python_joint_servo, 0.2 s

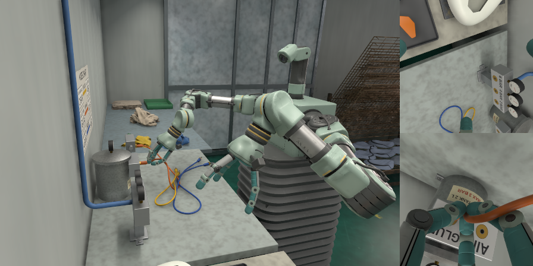R joints 93 40 -100 113 76 -86 17, 600 -174 126, 62 0 -79, 0 100 0, 4, tips 0 -9 147, 7 5 146, -10 6 148. L joints 67 67 -31 116 -149 130 11, 489 397 271, 50 -4 -87, 82 34 46, 142, tips 0 79 147, 68 -40 147, -68 -40 147. Torso joints 322. Base. Camera 728 982 608, -28 -92 -29, -96 28 3
right.servo_j([1.618, 0.696, -1.743, 1.967, 1.321, -1.509, 0.290])
right.gripper.move(0.004)
right.move_thumb(0.000, -0.009, 0.147)
right.move_index(0.007, 0.005, 0.146)
right.move_middle(-0.010, 0.006, 0.148)
left.servo_j([1.163, 1.166, -0.546, 2.024, -2.595, 2.261, 0.189])
left.gripper.move(0.142)
left.move_thumb(0.000, 0.079, 0.147)
left.move_index(0.068, -0.040, 0.147)
left.move_middle(-0.068, -0.040, 0.147)
torso.move(0.322)
base.move(0.000, 0.000, 0.000)

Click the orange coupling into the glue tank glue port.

right.servo_j([1.620, 0.696, -1.743, 1.965, 1.325, -1.507, 0.286])
right.gripper.move(0.003)
right.move_thumb(0.000, -0.017, 0.145)
right.move_index(0.013, 0.007, 0.144)
right.move_middle(-0.013, 0.007, 0.144)
left.servo_j([1.161, 1.166, -0.545, 2.024, -2.595, 2.259, 0.189])
left.gripper.move(0.121)
left.move_thumb(0.000, 0.068, 0.147)
left.move_index(0.059, -0.033, 0.147)
left.move_middle(-0.059, -0.033, 0.147)
